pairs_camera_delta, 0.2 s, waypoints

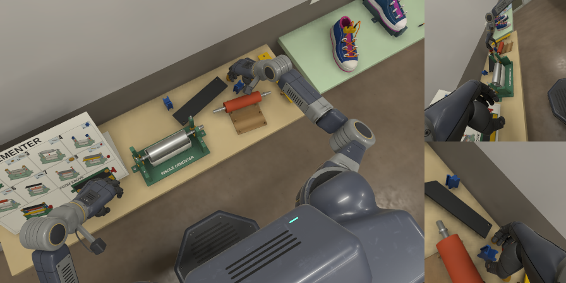R 101 -221 1141, -3 32 95, -73 -65 20, 40, tips 15 19 124, 21 74 125, 4 74 125, -12 75 122, -27 77 109. L -282 170 851, -3 32 95, -50 82 -29, 34, tips 15 -22 125, 21 -71 126, 4 -71 126, -12 -72 122, -27 -74 109. Base. Camera 1908, 2 -32 -95

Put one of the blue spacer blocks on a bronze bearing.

R: position x=-1 y=+5 z=+15 thumb thumb_x=+1 thumb_y=+0 thumb_z=+1 index index_x=+0 index_y=+0 index_z=+0 middle middle_x=+0 middle_y=+0 middle_z=+0 ring ring_x=+0 ring_y=+0 ring_z=+0 little little_x=+0 little_y=+1 little_z=+0 | L: position x=+0 y=+0 z=+0 rotation rx=+0.0 ry=+0.1 rz=+0.0 thumb thumb_x=+0 thumb_y=+0 thumb_z=+0 index index_x=+0 index_y=+0 index_z=+0 middle middle_x=+0 middle_y=+0 middle_z=+0 ring ring_x=+0 ring_y=+0 ring_z=+0 little little_x=+0 little_y=+0 little_z=+0
